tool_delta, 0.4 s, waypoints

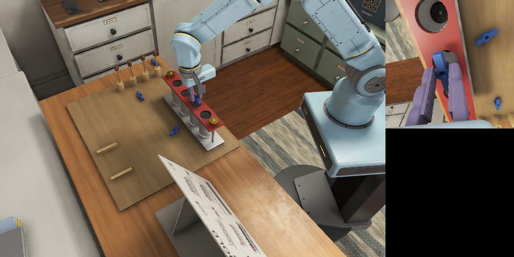R -9 690 717, 8 99 -15, -86 -1 -51, 17. Camera 1703, -1 76 65, 100 2 0

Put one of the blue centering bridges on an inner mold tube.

R499499508500500497493
